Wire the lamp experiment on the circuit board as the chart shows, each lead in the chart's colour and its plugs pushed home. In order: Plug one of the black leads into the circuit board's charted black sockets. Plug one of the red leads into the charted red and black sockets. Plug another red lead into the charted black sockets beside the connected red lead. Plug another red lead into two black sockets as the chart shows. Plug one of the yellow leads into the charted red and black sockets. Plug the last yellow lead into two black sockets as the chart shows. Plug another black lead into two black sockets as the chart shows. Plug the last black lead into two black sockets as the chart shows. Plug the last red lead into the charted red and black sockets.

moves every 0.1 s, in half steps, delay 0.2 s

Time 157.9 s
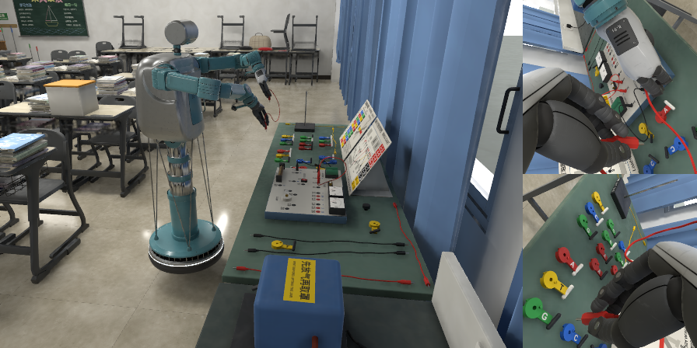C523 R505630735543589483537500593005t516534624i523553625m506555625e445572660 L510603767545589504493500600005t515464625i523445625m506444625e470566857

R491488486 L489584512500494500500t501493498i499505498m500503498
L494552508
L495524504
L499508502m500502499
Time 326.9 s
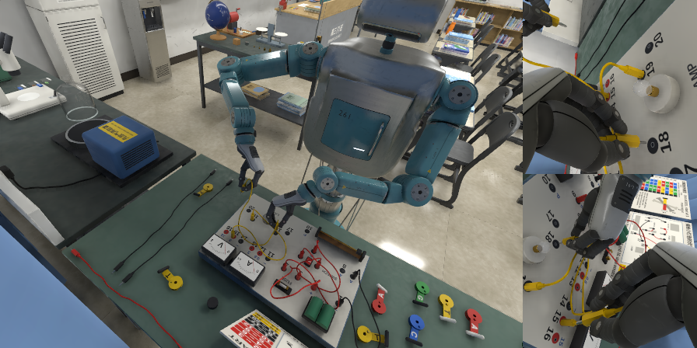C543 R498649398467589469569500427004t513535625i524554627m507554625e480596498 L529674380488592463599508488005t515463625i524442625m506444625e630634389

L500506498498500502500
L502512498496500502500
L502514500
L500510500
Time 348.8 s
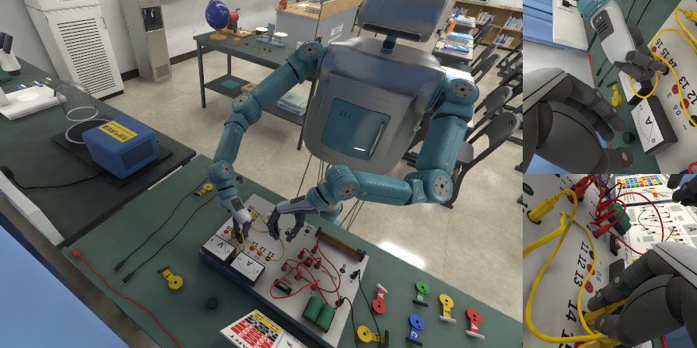C543 R497680370498595470565479427000t511540623i527553626m506549624e496617465 L528649351487589457596500471018t515470624i524437626m506437625e626616374

hold
R498522504
hold
hold
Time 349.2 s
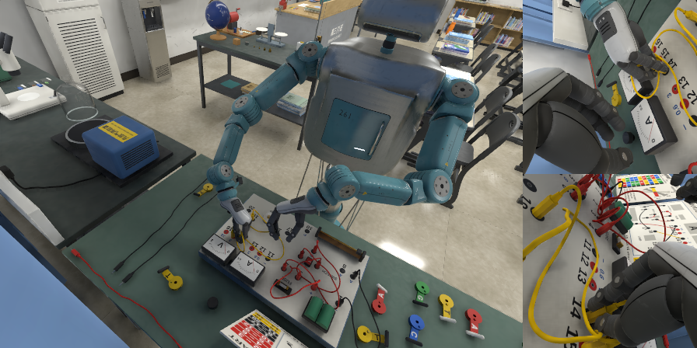C543 R497681370498595470565478427000t511540623i527553626m506550624e497618465 L528649351487589457596500471018t515470624i524437626m506437625e626616374

Lt500501501i500498501
Lt499510502i499488502m499508494
Lt500525502i498473502m499519476
Lt500534500i495467499m499518462
Lt501533497i496471497m501510460
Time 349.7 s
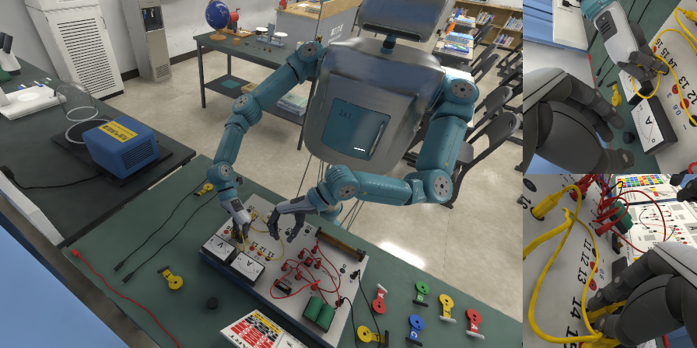C543 R497681370498595470565478427000t511540623i527553626m506550624e497618465 L528649351487589457596500471024t515474625i523430627m506441622e626616374

Li494482496m501503475
Lt500511497
Lm500500494
hold
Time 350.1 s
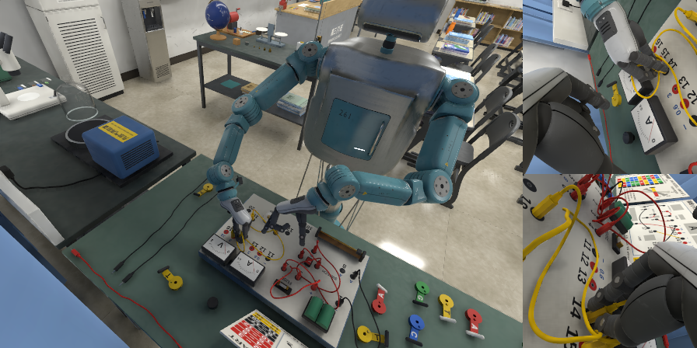C543 R497681370498595470565478427000t511540623i527553626m506550624e497618465 L528649351487589457596500471068t515509624i518396625m506457579e626616374

hold
hold
R498510504500500500500m500492496 Lt500495501i499501500
R498504502t506516494i494488495m500495497 Lt500488502i499506502
R498502502t505504498i497497498m500503500 Lt500483501i499511501
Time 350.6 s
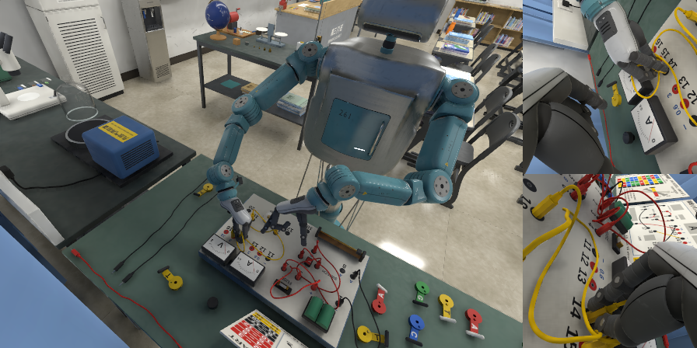C543 R497681370498595470565478427000t511540623i527553626m506550624e497618465 L528649351487589457596500471072t515512623i516395624m506456574e626616374

R500500502t504493501i497507499m500511501 L500500502t500486500i500512500
R498498500t504490501i498507499m501513501 L509500511504502498500t500489500i500510500
R500496500t504489502i497510498m501514502 L523498525510504497500t500489500i500509500
R500490502t502489501i498508497m501511501 L546496546519510491500t500486500i500512500
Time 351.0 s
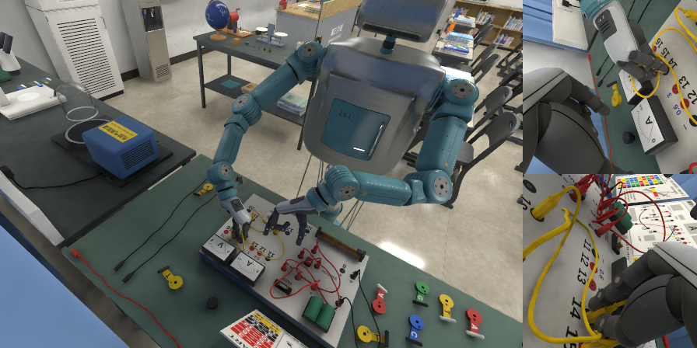C543 R497681370498595470565479427000t512539623i527556627m506552624e497617466 L528649351487589457596500471050t515497624i515407626m506456574e626616374

R498482506t501491501i499505499m500503501 L565496566527514487500t500486500e545506484
R499462510i500500501m500499500 L576494578531518486500t500490500i500510500
R501440518t498499500i500503501m500499500e464466534 L580494584535520484500t500492500i500511500
R507416528500498500500t499509499i500501500m500498499 L578494582535518484500t500502500i500503500
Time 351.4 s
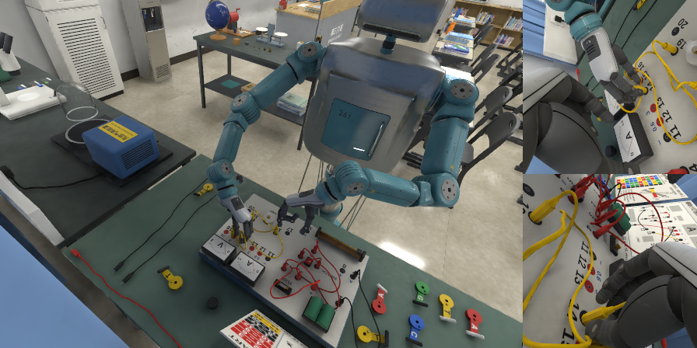C543 R497679371498595470565478427022t517530624i524566624m507567625e495617467 L537648361489595469593499464030t515483624i515420626m506456574e632617372

R510398535502496502500t499515497i499498499m500496498 L572494574531516486500t501493498i501510498m500500498
R522390535502492508500t500516496i499495499m499494498 L553496555523512489500t500498500i500505500m501500500
R536386536503490514500t499496500i500499500m500499500 L532498534514508493500
R544388536505486516500t499491502i501499501e473434525 L515500515508504494500t500501500i500499500m500500501
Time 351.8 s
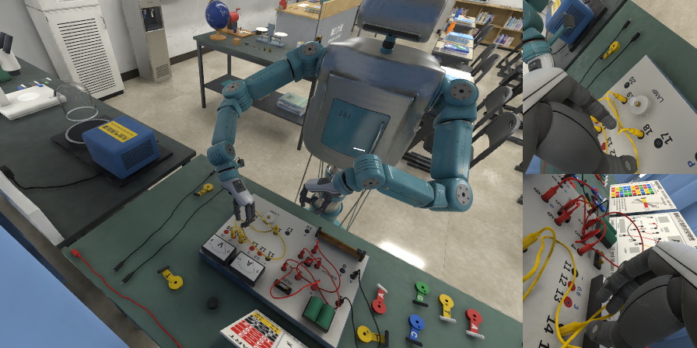C543 R498662376496595470566480427016t516534624i523566625m507564625e487607476 L553647379497600493588500452021t515478624i515428625m506456574e642620371

R546390535505484518500i501500501e479436513 Lt501491498i501510497m500500499
R546394533505484518500 L500500500t500499500i500501500m499500500
R543402528505486516500 Lt500497500i500504500
R533426520505490512500 Lt500493499i501507499m500500498
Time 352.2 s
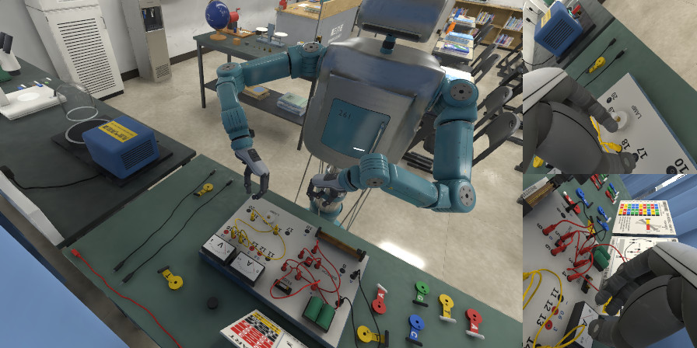C543 R506637384487595471574490434017t515532624i524564626m507563625e480594482 L558647384500600500586500449014t515474624i516433625m506456574e644621371

R521454513504492508500 Lt499502501i499498501m500500501
R510480507 Li499496501
hold
R500500498500500500500
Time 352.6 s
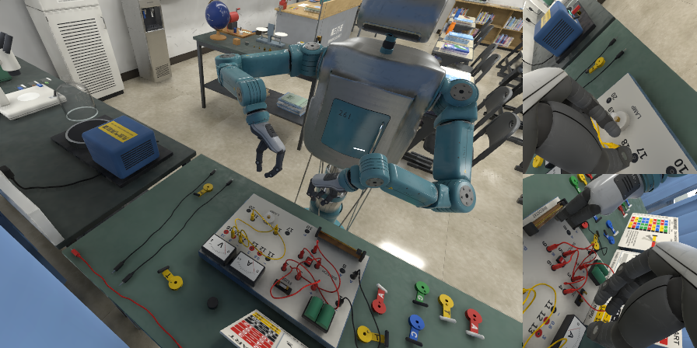C543 R513621389480594472580499439018t515530624i524563626m507563625e479586481 L558647384500600500586500449005t516468623i516440624m506456573e644621371

hold
hold
hold
B500495500
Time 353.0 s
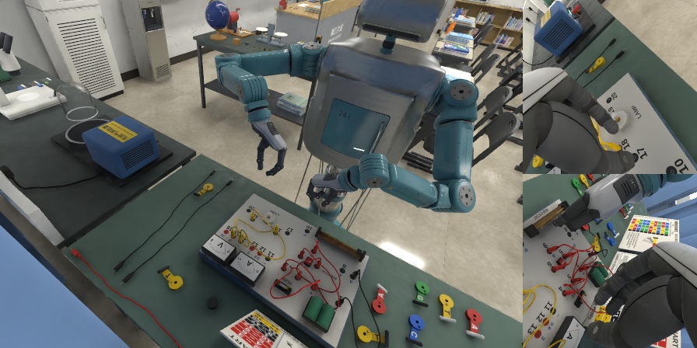C543 R513621389480594473580500440018t515530624i524563626m507563625e479586481 L558647384500600500586500449013t515473625i515433626m506456575e644621371

B499486500
B498475499
B497465499
R496500504 B497456499
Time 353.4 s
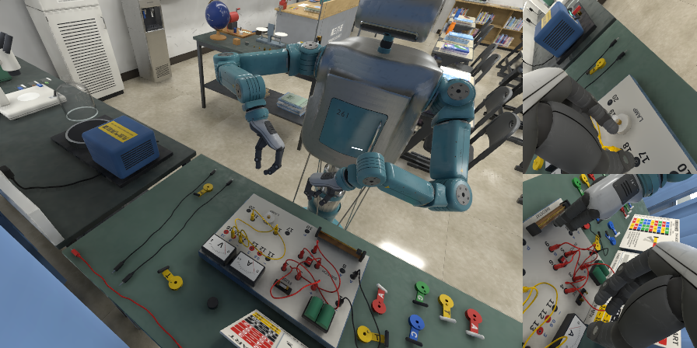C543 R511621391479594473580500440018t515530624i524563626m507563625e477586483 L555647386500600500586500449013t515473625i515433626m506456575e642621373

B496449498
B496444498
B496439498
B495436498
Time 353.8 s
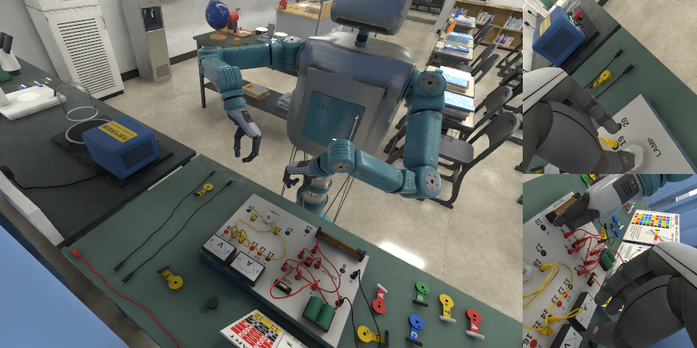C543 R493621404479594473580500439018t515530624i524563626m507563625e462586494 L537647399500600500586500448013t515473625i515433626m506456575e626621384

B495435498
B496436498
B496438498
B496441499
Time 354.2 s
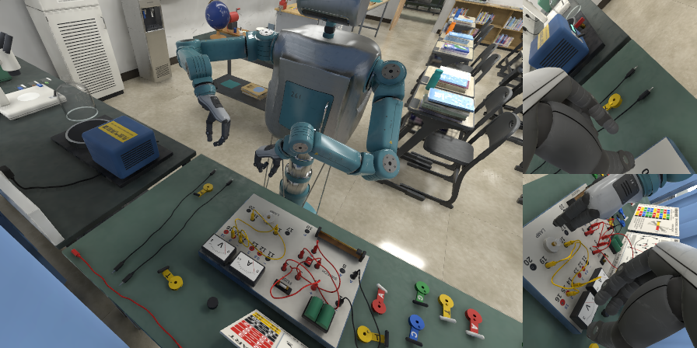C543 R469621423479594473579500439018t515530624i524563626m507563625e439586512 L513647417500600500585500448013t515473625i515433626m506456575e603621400

B496446499
B496453498
B497461498
B498470499
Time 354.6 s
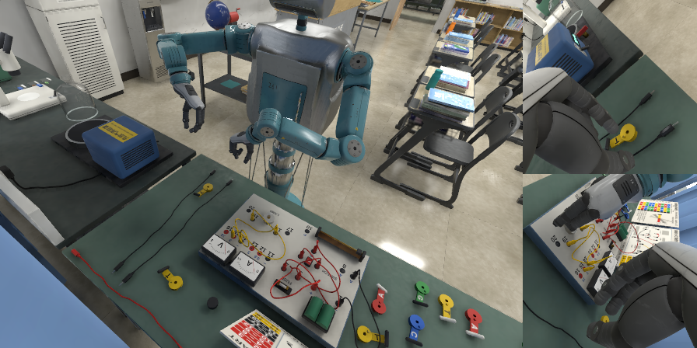C543 R447621439479594473579500439018t515530624i524563626m507563625e417586529 L492647432500600500585499447013t515473625i515433626m506456575e581621416

B499479500
B499489500
hold
hold
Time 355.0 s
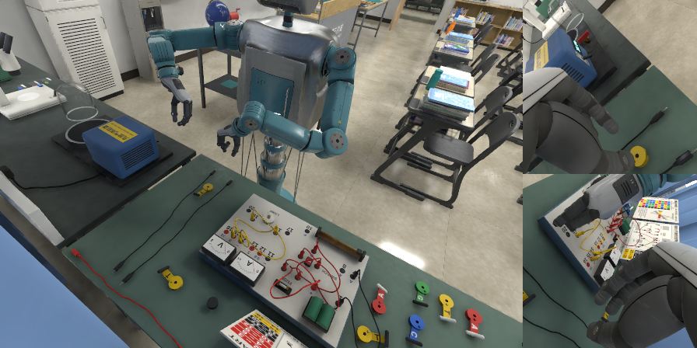C543 R437621446479594473579499438018t515530624i524563626m507563625e406586538 L482647440500600500585499447013t515473625i515433626m506456575e569621425

hold
hold
hold
hold
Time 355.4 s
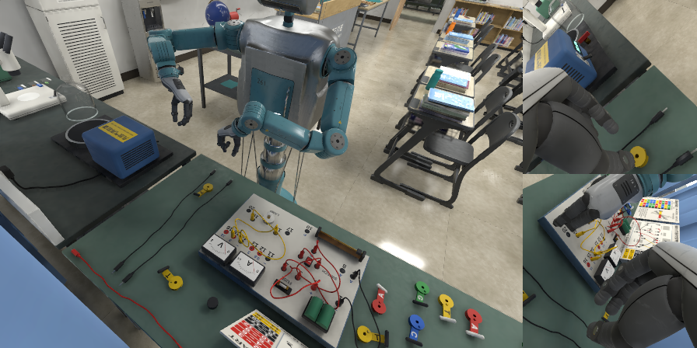C543 R438621446479594473579500438018t515530624i524563626m507563625e405586538 L482647440500600500585500447013t515473625i515433626m506456575e568621425

hold
L500516502t501498500i500501500
L498536506t501494499i501505499m500500499
L498568508t500498500i500502500
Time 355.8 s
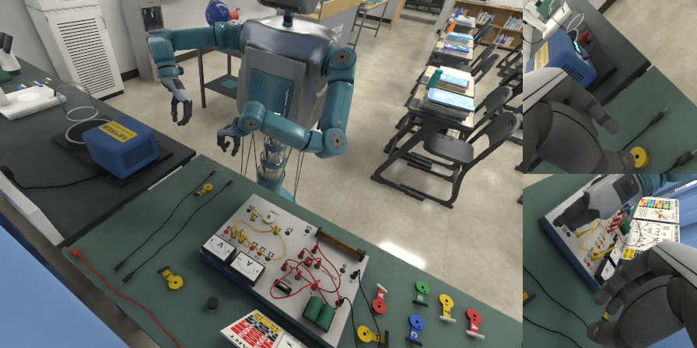C543 R438621446479594473579500438018t515530624i524563626m507563625e405586538 L482647440500600500585500447013t515473625i515433626m506456575e568621425

L497594512t500499500
L497612514
L497614512m500500501
L498602508
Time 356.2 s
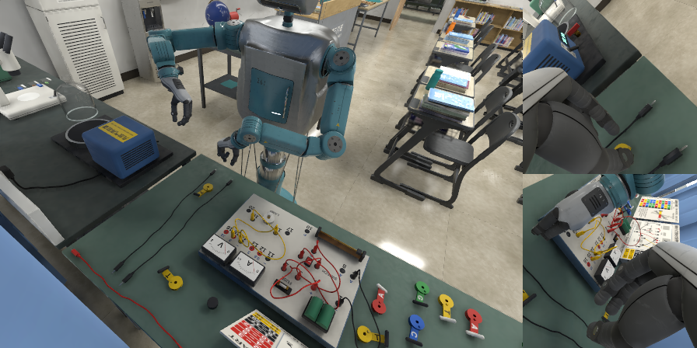C543 R438621446479594473579500438018t515530624i524563626m507563625e405586538 L482663442501600500585500447009t515470624i516436626m506456574e570626429

L500584506
L500558502
L500534500
L500514500
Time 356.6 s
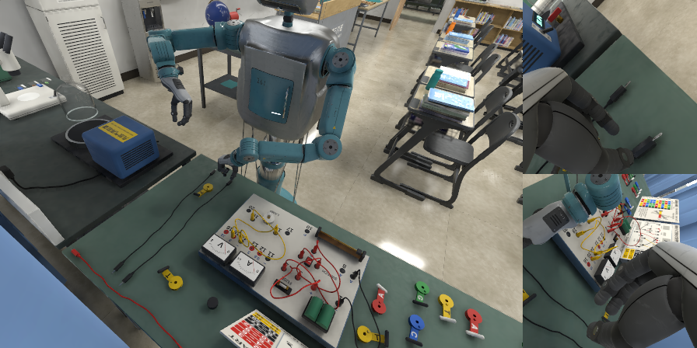C543 R438621446479594473579500438018t515530624i524563626m507563625e405586538 L481684444501600500585500447009t515470624i515435626m506457574e570633436

hold
L500500500
hold
L502502502
L506506508
L509510515500498500500
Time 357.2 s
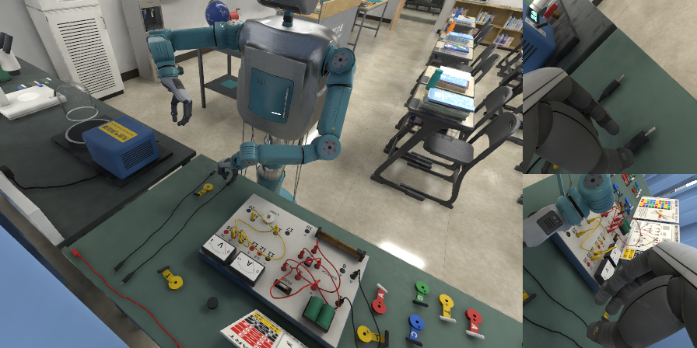C543 R438621446479594473579500438018t515530624i524563626m507563625e405586538 L481687444500600500585500447009t515470624i515435626m506457575e570634437

L509516517
L509518515
L506514508
L502512502
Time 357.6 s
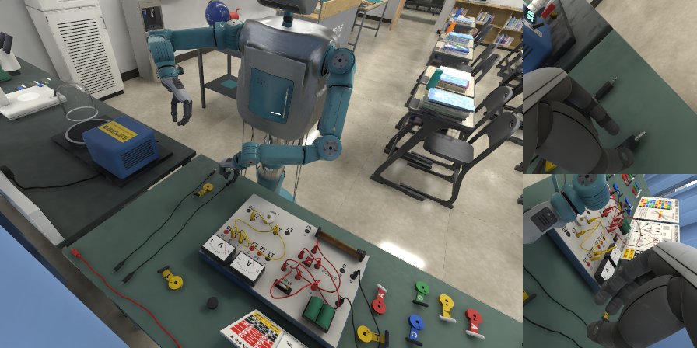C543 R438621446479594473579500438018t515530624i524563626m507563625e405586539 L483689446500600500585500448009t515470624i515435626m506457575e572635439

L500508500
L500506500
hold
hold
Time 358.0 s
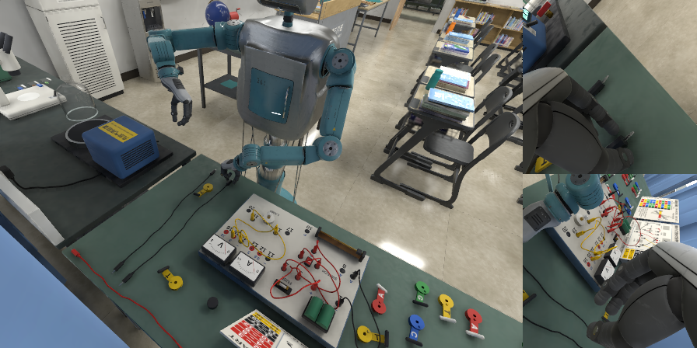C543 R438621446479594473579500438018t515530624i524563626m507563625e405586539 L483692447500600500585500448009t515470624i515435626m506457575e573636440

hold
L500502500t500495500i500506500
L500504500
L500508500t500495500i501506500
L500510498t500495500i501507500
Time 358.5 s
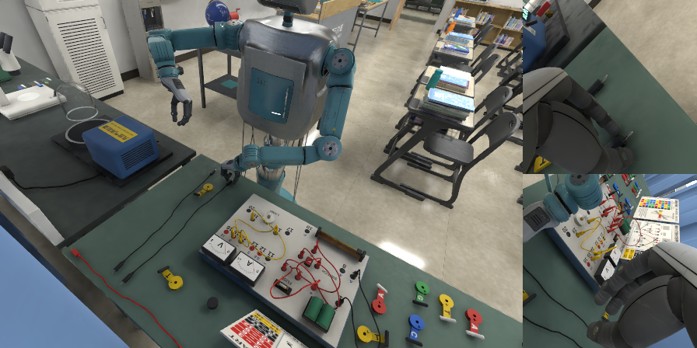C543 R438621446479594473579500438018t515530624i524563626m507563625e405586539 L483692447500600500585500448007t515469624i515437626m506457575e573636440

L502512498t500497500i501507500
L504514498t500497499i500504499m500500499
Lt500494497i500505497m500500497
Li501504497
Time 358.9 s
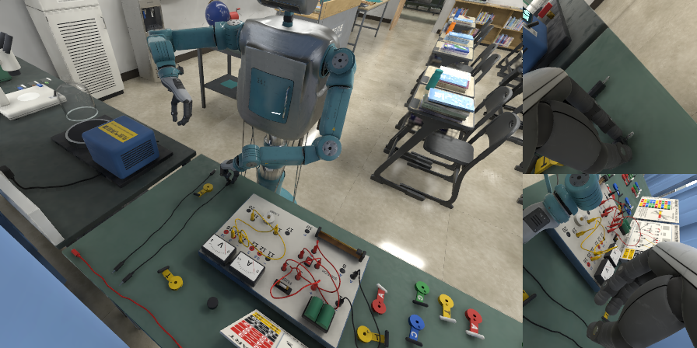C543 R438621446479594473579500438018t515530624i524563626m507563625e405586539 L483692448499600500585501448002t515466625i516442627m506456575e572637440

Lt501494498i501505498m500500497
L506514496m500500497
hold
Lm500500497
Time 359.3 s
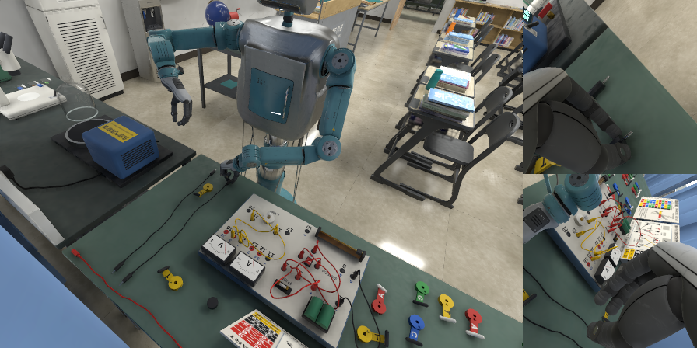C543 R438621446479594473579500438018t515530624i524563626m507563625e405586539 L482693448499600500585501448001t515465624i516442625m506456571e572637440

hold
R500502498t500497500i500502500m500503501 Lt500495499m500500497
R507506490504500496500t500496500i500503500m500504501 L506510498
R515516479509502490500i500503500 L506504496
R528530461513502481500m500502500 L504492496498500500500
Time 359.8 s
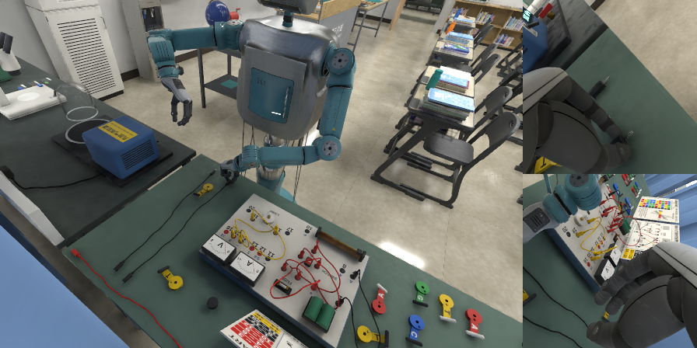C543 R438621446479594473579500438020t515529624i524564626m507564625e405586538 L482692448499600500585501448001t515465624i516442626m506456567e572637440

R541542446519502473500 L500480494494502504500
R552554435526504467500 L493466488487506511500
R556560429528506465500 L489458477479510519500
R554558433524504465500 L484454469471514526500
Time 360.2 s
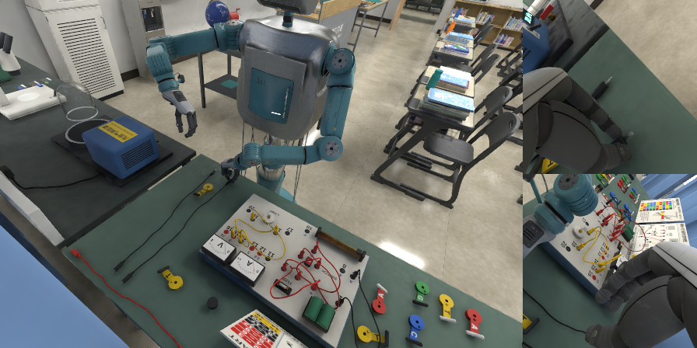C543 R446628437495599486577495437025t515527624i524566626m507567626e409589528 L483690446497600497585501447001t515465624i516442626m506456567e573636439

R547548440522504469500 L482454463464518532500
R534536458515504479500 L478454463460520536500
R519522475509502488500 L478454461460520536500
R507510488 L478456461460520536500
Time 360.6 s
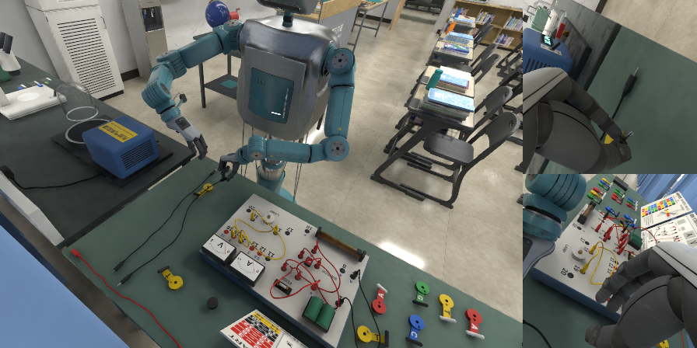C543 R458640424519598504573489433025t515527624i524566626m507567625e420597508 L478679439475594476577504437001t515465624i516442626m506456567e578634436

R502502496 L478458461462520536500
R500500500500502500500 L480462461464518534500
L484466465468514530500
L487476475477510521500
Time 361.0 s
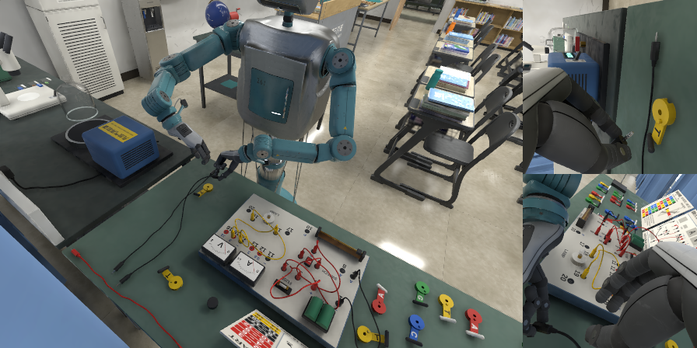C543 R459642422522597506573488432025t515527624i524566626m507567625e425599504 L472669429447573457566503425001t515465624i516442626m506456567e583632434

L493486486485508511500
L496494492494504506500
hold
hold
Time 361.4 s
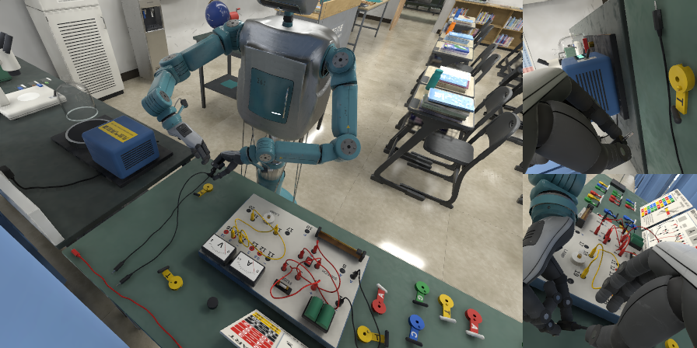C543 R459642422523597507572488432025t515527624i524566626m507567625e425599504 L469664424435558451560500420001t515465624i516442626m506456567e585629431

L500500502
hold
R500502500
R504512498498500498500
R508524496496502498500
R514542497496504498500e504520506
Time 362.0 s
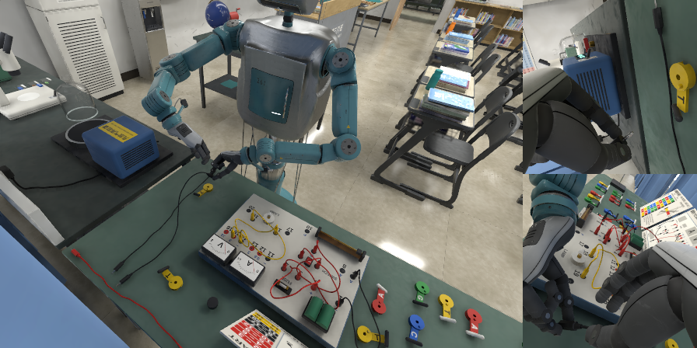C543 R459642422522597506572488432025t515527624i524566626m507567625e425599504 L469664424435558451560500420001t515465624i516442626m506456567e585629431

R518558497494504496500e508528506 Lt502495498
R518562497494504496500
R516556497
R510538499
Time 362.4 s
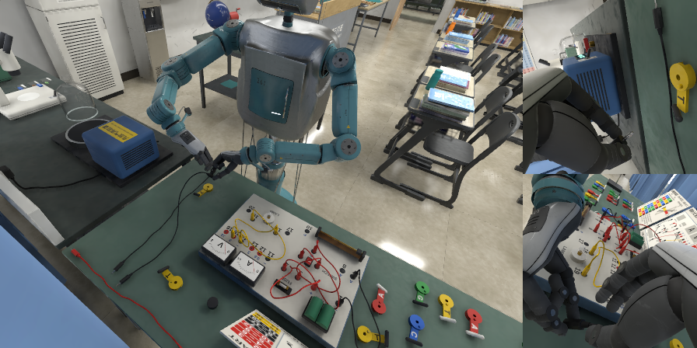C543 R462650421525597503570484431025t515527624i524566626m507567625e426603505 L469664424435558451560500420001t515465624i516442626m506456567e585629431

R506522498
hold
hold
R500500500
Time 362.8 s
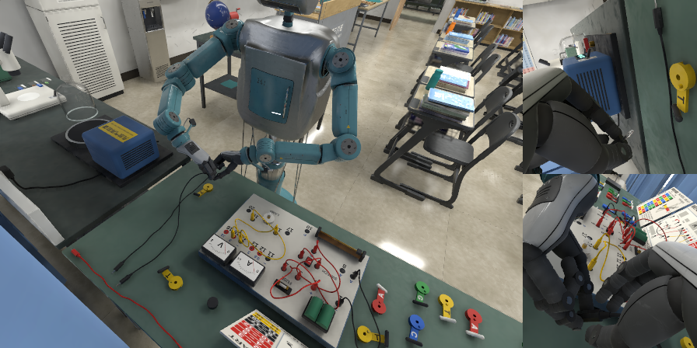C543 R465659421526597501570483430025t515527624i524566626m507567625e429608505 L469664424435558451560500420001t516465624i516442626m506456567e585629431

hold
Rt500503500i500497500m500497500 Lt500495499
R502502502t500506500i500494500m500495500
R506504504m500495500
R504504504t500505500i500494500m500494500
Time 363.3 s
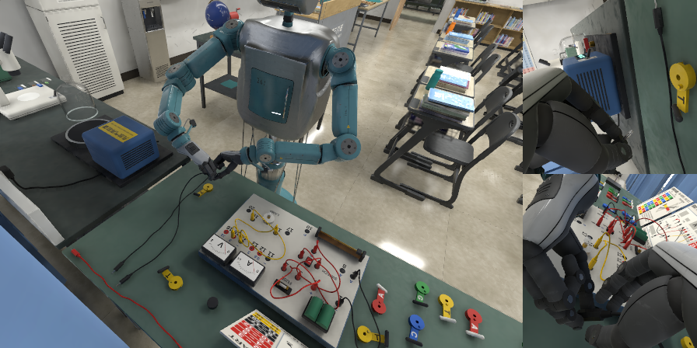C543 R465659421526597501569483430023t515528624i524565626m507566626e429608505 L469664424435558451560500420002t516466624i516442626m506456567e585629431

R502504502t500504500i500494500m500494500
Rt500504500i500494500m500494500
Rt500504500i500494500m500494500
Rt501500500i500493500m500499500
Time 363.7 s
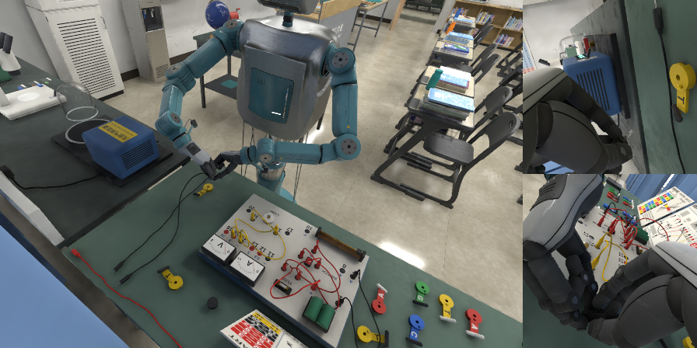C543 R466660421526597501569483430009t515534624i524558626m507559626e429609505 L469664424435558451560500420001t516466624i516442626m506456567e585629431

Rt501504499i499498499m500498499
Rt501508497i499497498m499496497
Rt501511496m499495497
Rt501508497m500496498
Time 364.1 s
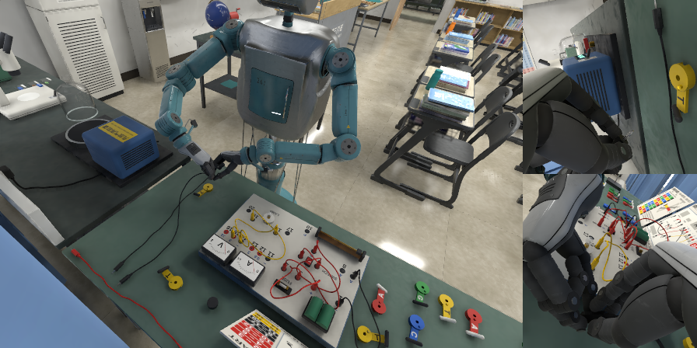C543 R466660421526597501569483430007t515534625i524554626m507557626e429609505 L469664424435558451560500420001t516465624i516442626m506456567e585629431

hold
Ri499496498
hold
Rt500508498 Lt499496499i500504499
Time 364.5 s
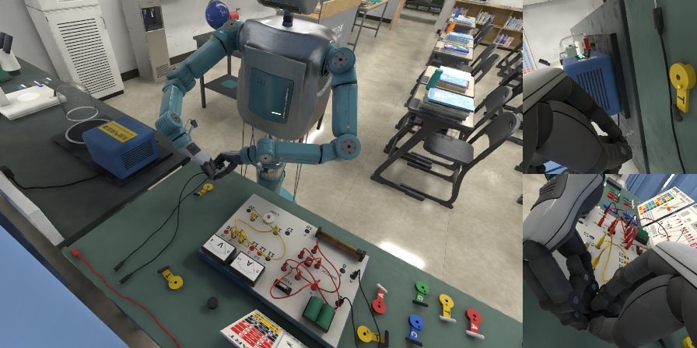C543 R466660421526597501570483430006t515535624i524555626m507557625e429609505 L469664424435558451560500420001t516466624i516442626m506456567e585629431

Rm499496498 Lt500499500i500501500
Lt500501500i500499500
Rt501509498 Lt500501500i500499500
Lt500502500i500498500
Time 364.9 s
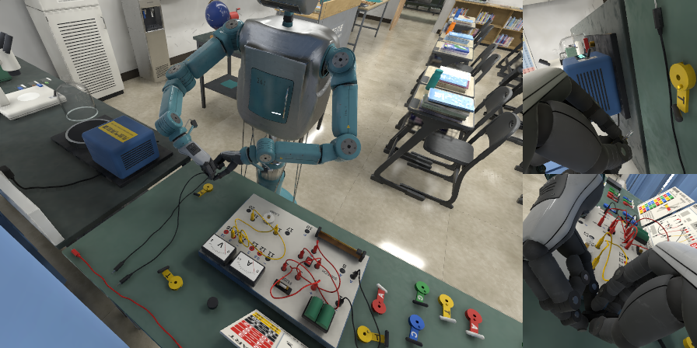C543 R466660421526597501569483430006t515535624i524555625m507557625e429609505 L469664424435558451560500420002t516466624i516441626m506456567e585629431

Lt501502500i500497500
Rt501509497i499496499m500495498 Lt500506500i499493500m500500501
Lt499508500i499491500m500501503
Lm500500505
